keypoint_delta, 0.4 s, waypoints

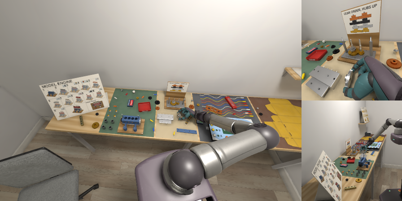R 236 851 530, -75 66 -5, -6 0 100, 31, tips 16 14 124, 15 75 125, 6 45 62, -10 43 56, -22 42 51. Base. Camera 879, 0 78 63, 100 0 0

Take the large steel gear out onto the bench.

R510506500500501516502501486t500511499i501490499m500499501r500499500l500500500 B500500500
